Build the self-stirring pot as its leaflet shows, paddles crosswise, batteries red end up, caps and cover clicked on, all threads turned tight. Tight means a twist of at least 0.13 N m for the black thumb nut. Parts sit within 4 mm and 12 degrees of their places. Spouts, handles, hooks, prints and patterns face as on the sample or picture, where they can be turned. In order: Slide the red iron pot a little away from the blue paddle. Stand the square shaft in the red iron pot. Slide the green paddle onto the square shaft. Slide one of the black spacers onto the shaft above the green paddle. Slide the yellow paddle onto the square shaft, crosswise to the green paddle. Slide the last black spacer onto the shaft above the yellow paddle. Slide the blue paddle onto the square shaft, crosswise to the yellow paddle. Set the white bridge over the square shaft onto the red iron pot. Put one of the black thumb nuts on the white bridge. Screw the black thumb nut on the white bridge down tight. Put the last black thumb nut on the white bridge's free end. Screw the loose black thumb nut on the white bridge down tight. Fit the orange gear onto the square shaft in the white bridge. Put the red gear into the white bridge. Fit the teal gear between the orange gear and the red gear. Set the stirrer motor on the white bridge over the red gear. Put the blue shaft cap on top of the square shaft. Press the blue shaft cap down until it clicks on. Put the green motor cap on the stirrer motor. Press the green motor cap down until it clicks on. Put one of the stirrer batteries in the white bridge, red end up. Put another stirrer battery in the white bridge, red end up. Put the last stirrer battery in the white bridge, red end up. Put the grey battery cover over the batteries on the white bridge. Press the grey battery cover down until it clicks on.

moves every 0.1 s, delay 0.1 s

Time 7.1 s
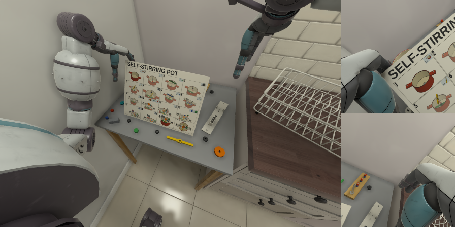C551 R566557352500600500553500585119t521486652i530630654m506630655e635506248 L440589393500600500448500415119t521513652i530370654m506370654e397624311 E531551

hold
R500497500 L500497500e495496499
R500490500e500501501 L500491500e487486497
R499482499e500498501 L500483500e481476495
R499500499e500498499 L499500500500500500500
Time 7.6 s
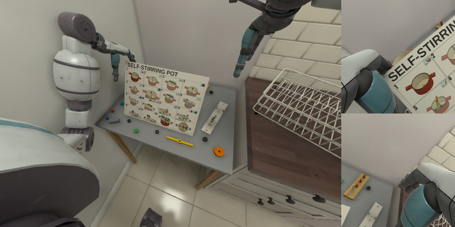C551 R566557353499600500553500585119t521486652i530630654m506630655e635507249 L440589393500600500448500415119t521514652i530370654m506370654e396624311 E531551

Re498487497
L499500500
hold
hold
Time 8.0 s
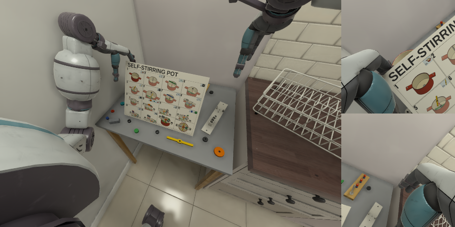C551 R566556353500600500553500585119t521486652i530630654m506630654e635507249 L440590393501600500448500415119t521514652i530370654m506370654e396624311 E531551

hold
B501496499
B503489499
B505481500
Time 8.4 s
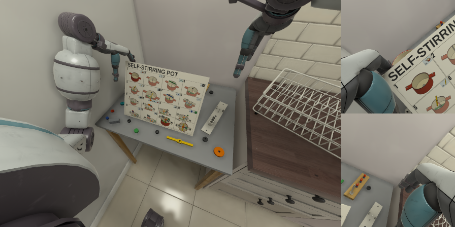C551 R566556352500600500553500585119t521486652i530630654m506630654e636507249 L441590393501600499448500415119t521514652i530370654m506370654e396624311 E531551

B506475500
R505501499 B506473500
B505477499
B503485500
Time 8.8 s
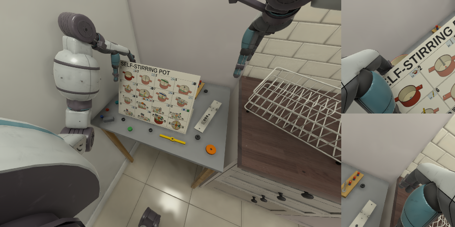C551 R566556353500600500553500585119t521486652i530630654m506630654e633507249 L440589393500600500448500415119t521514652i530370654m506370654e394624312 E531551

hold
hold
hold
hold
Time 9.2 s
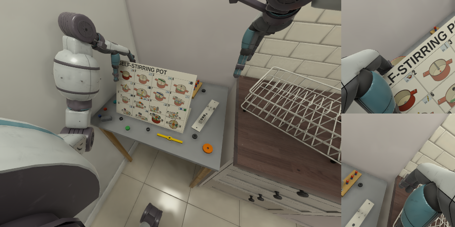C551 R566556353500600500553500585119t521486652i530630654m506630654e636507249 L440590393501600500448500415119t521514652i530370654m506370654e396624311 E531551

hold
hold
hold
hold
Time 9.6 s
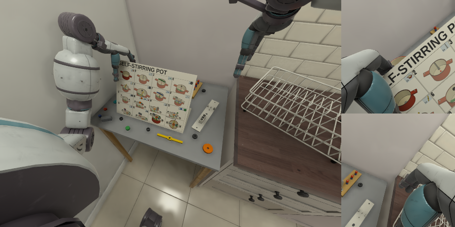C551 R566556353500600500553500585119t521486652i530630654m506630654e635507249 L440589393501600500448500415119t521514652i530370654m506370654e396624311 E531551

hold
R500496500 L500496500e493494499
R501488499e500500501 L501489500e485483497
R500479499501500500500e500496501 L500480500501500500500e480472495
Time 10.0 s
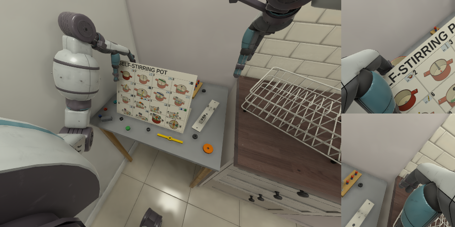C551 R566556353500600500553500585119t521486652i530630654m506630654e636507249 L441589393501600499448500415119t521514652i530370654m506370654e395624311 E531551

R499473499e498489499 L500474500501500499500e480467494
R499468499501500499500e496482498 L499469500e480463496
R499470499e496480497 L499471499e484464497
R500475500e496479496 L500474500e488468495
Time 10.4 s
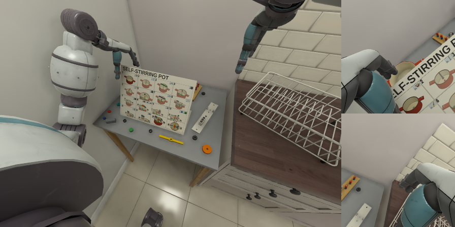C551 R568554356501600502553498585119t521486652i530630654m506630654e637513252 L442587397501600501448501415119t521514652i530370654m506370654e389620313 E531551

R500476500e495477495 L501476500501500499500e490470494
R500475500e495477494 L500476500e491470494
R500477499501500500500e494478493 L500478499e492472494
R500479499e494478493 L500479499e493472494
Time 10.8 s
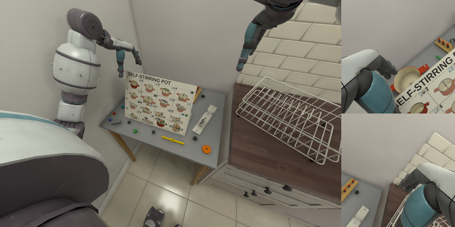C551 R571554360501600502553498585119t521486652i530630654m506630654e638515255 L445588401502600501448502415119t521514652i530370654m506370654e387618316 E531551

R500480500e493478492 L500480500e492471494
R500481500e492479493 L500481500e491471493
R500484501e491481492 L499483500e490470492
R498487499e500492498 L502503502
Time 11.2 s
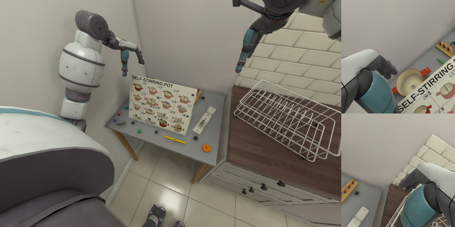C551 R574564366499600499553502585119t521486652i530630654m506630654e638517258 L448591406501600501448502415119t521514652i530370654m506370654e387616320 E531551

hold
hold
L497500495
hold
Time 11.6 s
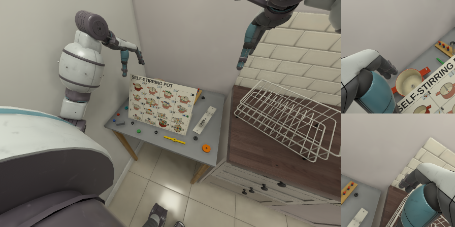C551 R573556364501600502552498585119t521486652i530630654m506630654e638515257 L448590405502600501448502415119t521514652i530370654m506370654e387616319 E531551

L501497503 B498498500
B491492500
B481483499
B472476499
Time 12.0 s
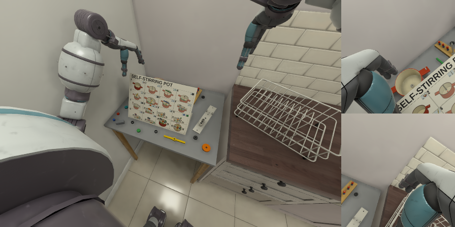C552 R573556364501600502552498585119t521486652i530630654m506630654e638514255 L448590405502600501448502415119t521514652i530370654m506370654e387616318 E531551

B468472500
B470474500
B476479500
B487489500
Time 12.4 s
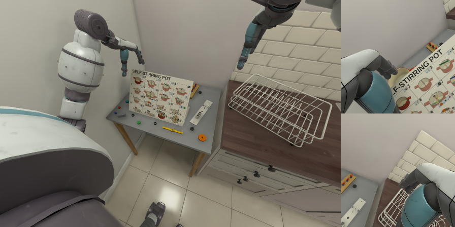C551 R573555364501600503553497585119t521486652i530630654m506630654e637515260 L448588406502600502448503415119t521514652i530370654m506370654e386616323 E531551

hold
hold
hold
hold
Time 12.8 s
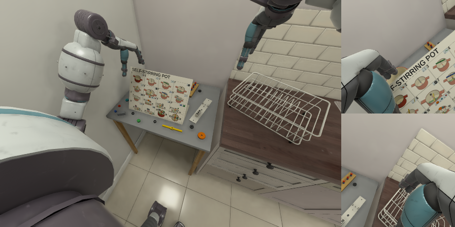C552 R573556364501600502552498585119t521486652i530630654m506630654e638515255 L448590405502600501448502415119t521514652i530370654m506370654e387616318 E531551

L501497496
hold
hold
hold
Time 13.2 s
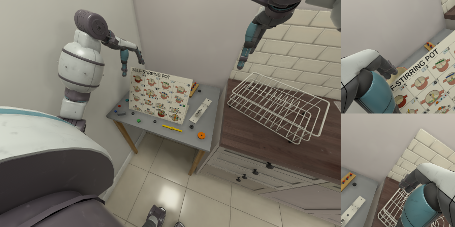C551 R573555364501600503552497585119t521486652i530630654m506630654e638515257 L448589405502600502448502415119t521514652i530370654m506370654e387616319 E531551

hold
hold
hold
Ri498500500m500489500
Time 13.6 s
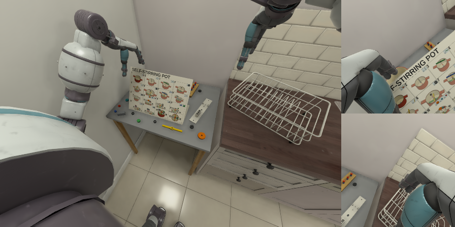C551 R573555364501600502552498585119t521486652i530630654m506630654e638515256 L448590405502600501448502415119t521514652i530370654m506370654e387616318 E531551

Ri496500500m500464493
R500501501i493500499m501437468
Ri494500499m502443448
Rm503467451
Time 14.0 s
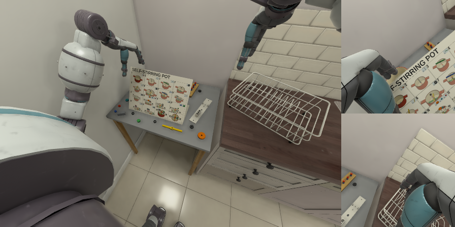C551 R573555364501600502552498585095t521486652i524629653m506574633e638515256 L448590405502600501448502415119t521514652i530370654m506370654e387616318 E531551

hold
Rm501497489
hold
Rt500501500i499493502 L500501500t500499500i500501500m500501500
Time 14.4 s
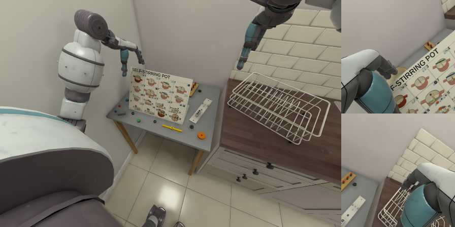C551 R573555364501600503552497585086t521486652i522629653m509555594e638515256 L448590405502600502448502415119t521514652i530370654m506370654e387616319 E531551

Rt500504501i500488502 L504503494t500496501i500504501m500505500e492498495
Rt500507501i500486501 L509505486t500493501i500507501m500508500e483494491
Rt500509501i500488500 L515508475t500491501i500509501m500510500e484498487
Rt500510500i500490500 L519512465499500500500t500490500i500510500m500510500e480496483
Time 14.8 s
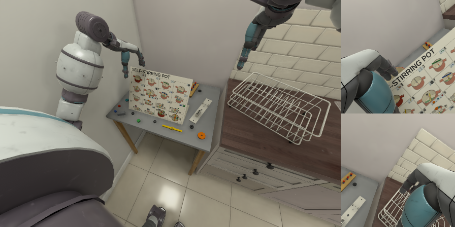C551 R573555364501600502552498585072t522492653i522615654m509554593e638515256 L450591401502600501448502415110t522508653i530377655m506376654e384615316 E531551

Rt500510500i500490500 L521520459497500501500t500490500i500510500m500510500e482501479
Rt500511500i500490494 L519528457497500502500t500490500i500510500m500510500e490509476
Rt499511500i501490488 L516536457496500502500t500489500i500510500m500511500
Rt500509498i502491484 L513538459496500502500t500489500i500510500m500511500
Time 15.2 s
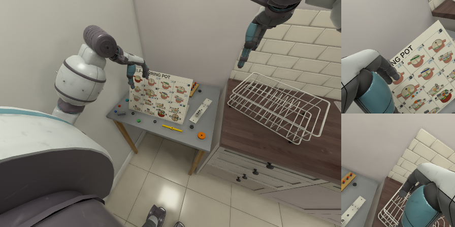C551 R573555364501600503552498585051t522506653i522600651m509554593e638515256 L459601385499600499448499415084t522495653i530391655m506390654e377616309 E531551

Rt501510491i503492487 L510539461495500502500t500489500i500510500m500511500
Rt502511484i502492493 L509541462495500502500t500490500i500510500m500511500
Rt502510483i501491498 L508542463495500503500t500491500i500511500m500511500
Rt501508489i501490500 L507543463495500503500t500491500i500511500m500510500
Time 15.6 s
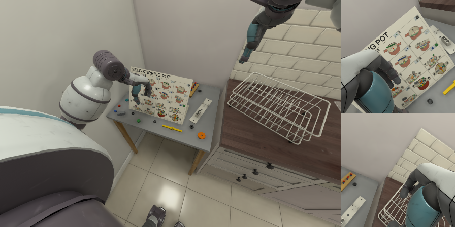C551 R573555364501600502552498585030t523521641i525589635m509554593e638515256 L463617368496600493448492415057t522481653i530404655m506404654e376624295 E531551

Rt501508495 L506543464494500503500t500491500i500511500m500510500
Rt500509499i501495500 L507544464494501503500t500491500i500506500m500505500e500514465
Rt500507500i501496500 L506543464494500503500t500501500m500501500
Rt500507500i500497500 L506544464495500503500t501490498i500509498m500505499
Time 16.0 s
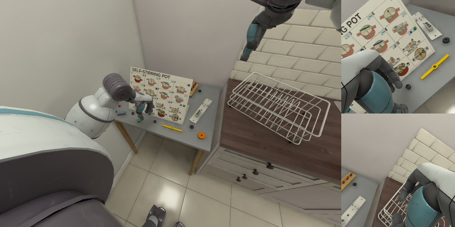C551 R573555364501600503552498585015t524531633i526579635m509554593e638515256 L465635353492599485449483416035t522471653i530415655m506415654e375630281 E531551

Rt500504500i500499500 L506544464495500503500t500499500i500501500m500502500
Rt501504498i501493497m500500498 L506544464494500503500t500498500i500501500m500501500
Rt500499500i500499500m499500500 L507543464494500503500t500489498i500506498m500504499
Rt500501500i500501501m500500501 L506543465495500504500t499499500i500498500m500500501
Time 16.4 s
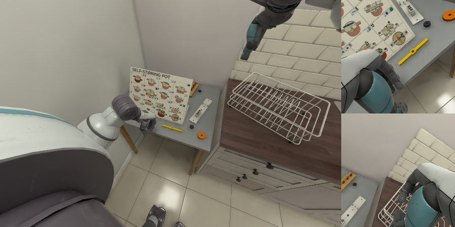C551 R573555364501600503552497585006t525537633i527574634m509554592e638515256 L467654337487597477450474417029t522468653i530419654m506417654e375633266 E531551

Rt500502499i500499500m500500501 L506544464495500503500m500499501
Rt501510496i502492496m500500497 L506544464495500503500i500495501
Rt500502500i500502500m500500501 L506544463495500503500m500499500
Ri499505502m500500501 L506543464496500503500
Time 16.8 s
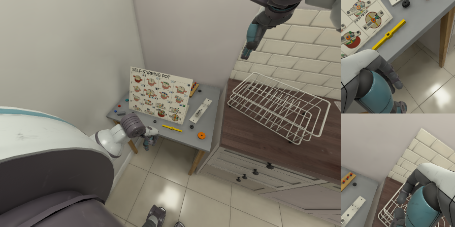C551 R573555364501600502552498585000t525542631i528571633m508554591e638515256 L469672322482594470452465420029t521467653i530417654m506417655e375635254 E531551

L504543464496500502500
L501543464496500502500
L498543463496500502500
L495543463496500502500
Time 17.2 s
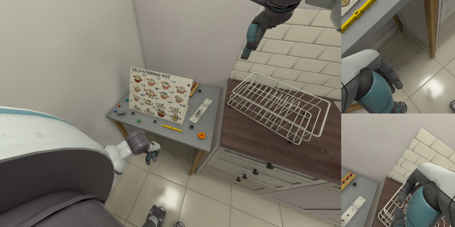C551 R573555364501600502552498585005t525540633i526577635m509554593e638515256 L470690307479591465453459422029t521467653i530417654m506417655e376636241 E531551

L492543462
L490542462498500501500
L488541462
L487541463
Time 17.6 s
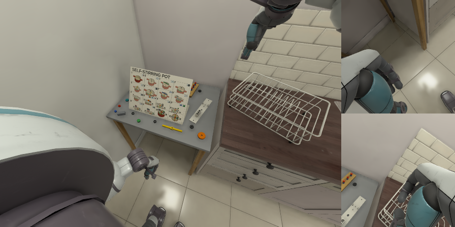C551 R573555364501600503552498585006t525540633i526577635m509554593e638515256 L467708291476589461454454424029t521467653i530417654m506417655e374632228 E531551

L485541463
L483540463
L482539463
L482539463
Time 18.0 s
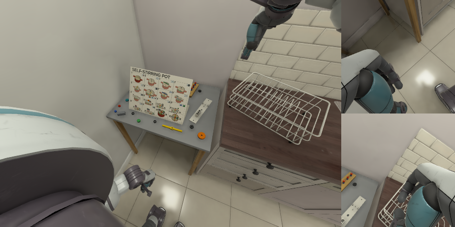C551 R573555364501600503552498585006t525540633i526577635m509554593e638515256 L460725275476589461454454424030t521467653i530417654m506417655e372627216 E531551

L483537465
L484534468
L487527475
L491519483
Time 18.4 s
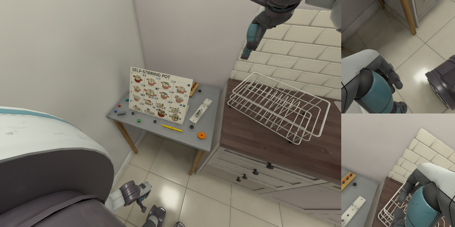C551 R573555364501600503552497585006t525540633i526577635m509554593e638515256 L453740261476589461454454424030t521467653i530417654m506417655e372622207 E531551

L496510491
hold
hold
hold
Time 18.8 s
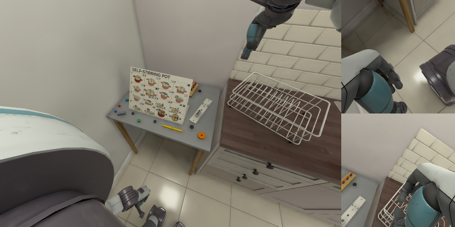C551 R573555364501600503552497585006t525540633i526577635m509554593e638515256 L451743258476589461454455424030t521467653i530417654m506417655e372621204 E531551

R500496499 L501498502e502500498
R499485498501500499500e497495498 L503491506501500499500e506497493
R498474498502500499500e494489495 L504483508e508493488
R498472498e491483492 L503479505e507491486
R500483499e490486491 L499482498e505490486
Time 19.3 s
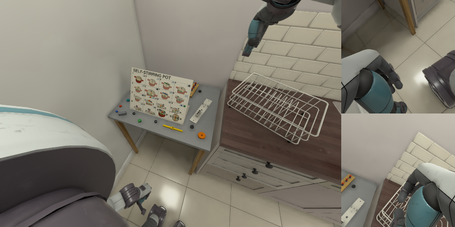C551 R574553366502600504552496585006t525540633i526577635m509554593e638516257 L454743263478590462454456423030t521467653i530417654m506417655e375624204 E531551

R501498502498500501500e493497496 L495489492499500501500e503491485
R502509504e497506500 L494497492e502495489
L496501493e502498494
R501501502
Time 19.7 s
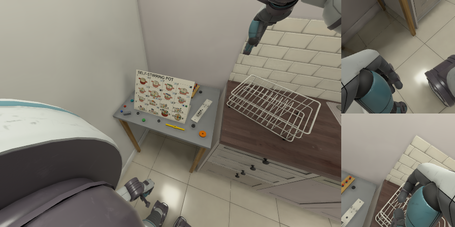C551 R579557373501600502552498585006t525540633i526577635m509554593e640520263 L457745267477589461454455423030t521467653i530417654m506417655e381627205 E531551

L502499502500500500500
hold
hold
R499500499500500501500 L500499501
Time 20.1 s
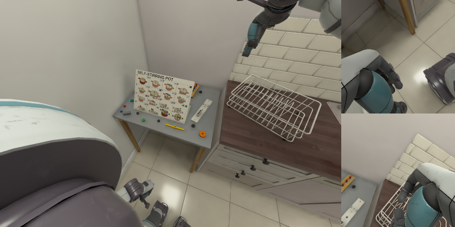C551 R578557373501600503552497585006t525540633i526577635m509554593e639521262 L456745267477589461454455424030t521467653i530417654m506417655e381627204 E531551

R497502499500500503500
R495503498499501505500e502499498
R493504497499501507500e502497497
R490505496499501509500e503498495
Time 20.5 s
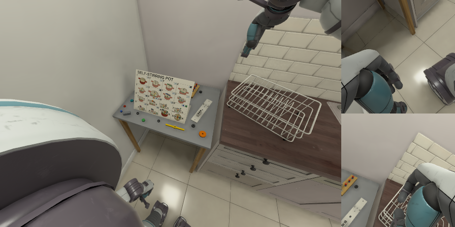C551 R577558372497600502553500585006t525540633i526577635m509554593e640521261 L456745266477589461454455424030t521467653i530417654m506417655e381627204 E531551

R487506495499502512500e504500494
R486507494499503514500e504500492
R484508493498503516500e505500491
R482505492498504518500e506499490
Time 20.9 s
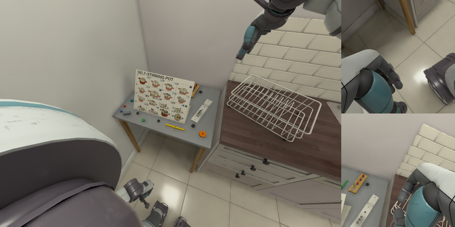C551 R571561370481598501555510583006t525540633i526577635m509554593e641520259 L456745267477589461454455424030t521467653i530417654m506417655e381627204 E531551

R480506491497506521500e507501490
R478504489496507523500e507501489
R477499489495508525500e507499487
R476497489494509527500e507500487
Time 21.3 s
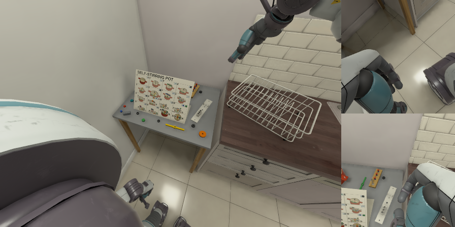C551 R562563367455589500555528578006t525540633i526577635m509554593e643520255 L456745267477589461454455424030t521467653i530417654m506417655e381627204 E531551

R476494489493511529500e508501486
R477491489492513531500e509501484
R479487490490515532500e509501484
R483482492488517534500e509501483
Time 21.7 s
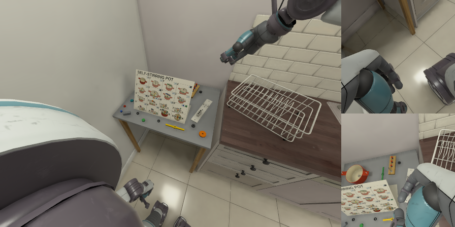C551 R550560362423564503549556566006t525540633i526577635m509554593e646520250 L456745267477589461454455424030t521467653i530417654m506417655e381627204 E531551

R486478495487518535500e508501482
R491475498486520536500e508502481
R496473501484521537500e508502481
R504475504482522538500e509503480
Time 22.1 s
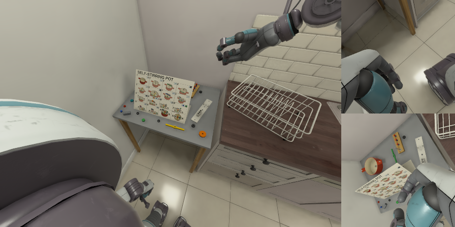C551 R543549361404523518528586543006t525540633i526577635m509554593e650520243 L457745267477589461454455423030t521467653i530417654m506417655e381627204 E531551

R511473507481523539500e509503480
R519474510480524540500e509503479
R526477512478525540500e508503479
R533481514477525540500e507503478
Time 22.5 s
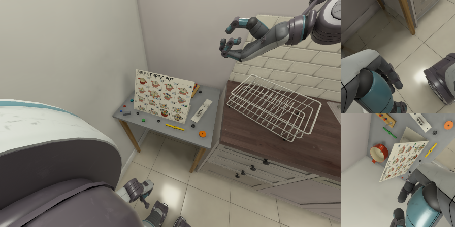C551 R547536365415480549485598515006t525540633i526577635m509554593e653520234 L456745266477589461454455424030t521467653i530417654m506417655e381627204 E531551

R539486514477526540500e507503478
R545496514476526540500e507505479
R551504512475526540500e507505478
R554507509476526540500e506503478
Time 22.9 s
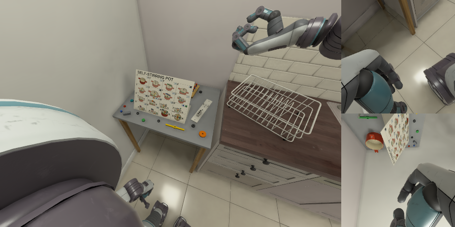C551 R565530372458465584435576500006t525540633i526577635m509554593e656521226 L456745266477589461454455424030t521467653i530417654m506417655e381627204 E531551

R555515505476526539500
R555525501476526539500
R554527496477526538500
R552535491477526537500
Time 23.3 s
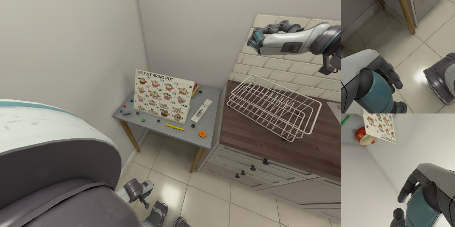C551 R590537375509487599405530512006t525540633i526577635m509554593e658522216 L456745266477589461454455424030t521467653i530417654m506417655e381627204 E531551

R548538486478526536500
R544542482478526534500e503505481
R540542478479526533500e502504482
R535543474480525532500e502502482
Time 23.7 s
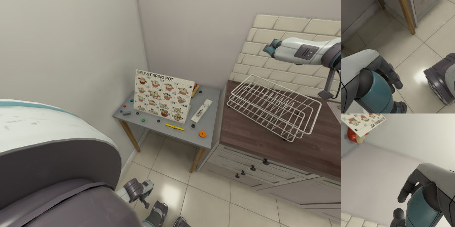C551 R612554369539531586411489545006t525540633i526577635m509554593e659524208 L456745267477589461454455424030t521467653i530417654m506417655e381627204 E531551

R531541471481525531500e502502482
R527539468482525529500e501502483
R524534467483524527500e500499483
R520531467484523525500e500500484
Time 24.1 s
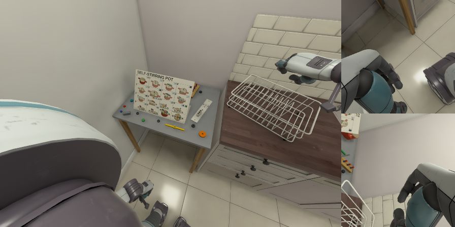C551 R625574356542570557443471577006t525540633i526577635m509554593e660526200 L456745266477589461454455424030t521467653i530417654m506417655e381627204 E531551

R517531468485523524500e501502484
R513526469487521522500e500501486
R510522471488519519500e500500487
R507519473488517517500e500500490
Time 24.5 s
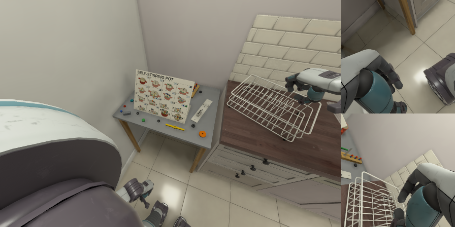C551 R632587341527592529481475595006t525540633i526577635m509554593e660526193 L456745267477589461454455424030t521467653i530417654m506417655e381627204 E531551

R505517475489516515500e500501491
R503513479491514512500e500501491
R501511482493511510500e499500493
R500509486494509508500
